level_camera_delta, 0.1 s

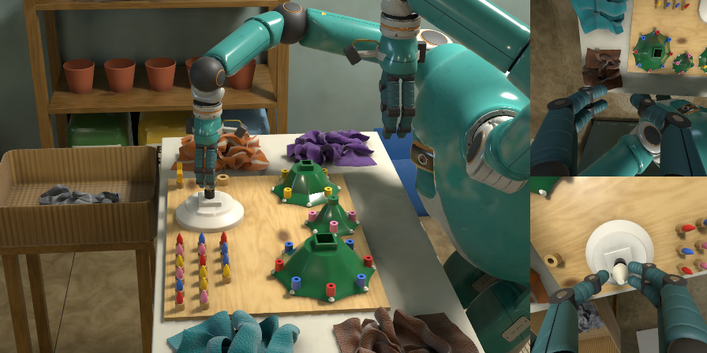R -113 849 1603, 0 100 0, -13 0 -99, 26, tips 0 -22 146, 12 21 147, -12 21 147. L 204 544 1215, 0 100 0, -9 0 100, 31, tips 0 25 145, 12 -24 147, -12 -23 146. Base. Camera 1714, 0 47 88, 100 -1 0

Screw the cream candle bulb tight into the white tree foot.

R499500500500445500499t500500499i500500500m500500500 L500500500500500500501t500500500i500500500m500500500 B500500500
